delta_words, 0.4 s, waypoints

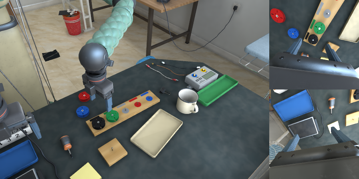R -320 485 294, 0 100 0, 85 0 53, 110. L -124 566 524, 0 100 0, 76 0 -65, 81. Camera 695, 1 69 73, 100 -1 0

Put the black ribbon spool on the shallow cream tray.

R right 0 tipaway 0 L left 19 down 61 near 20 cw 14
